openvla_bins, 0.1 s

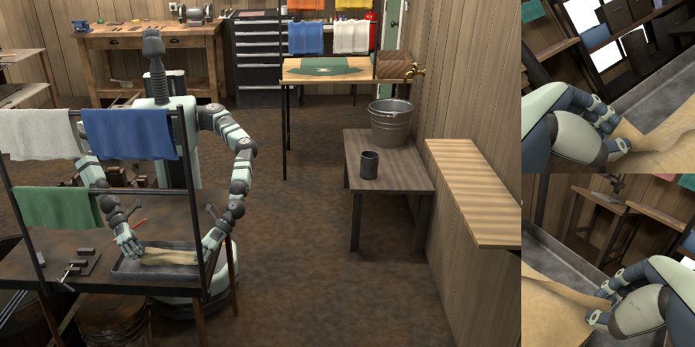R -410 268 1540, 55 79 28, 10 27 -96, 13, tips 13 27 105, 18 52 106, 4 52 105, -11 53 102. L -205 281 1510, -47 81 35, 28 -24 93, 15, tips 13 -25 105, 18 -53 105, 4 -53 105, -10 -53 102. Base. Camera 1724, -4 -88 -47

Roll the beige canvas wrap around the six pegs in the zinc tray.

129 127 127 118 127 130 56 129 125 128 128 130 128 128 131 129 128 131 129 127 127 128 119 130 127 69 128 131 128 128 125 128 128 125 128 128 125 128 128 128 128
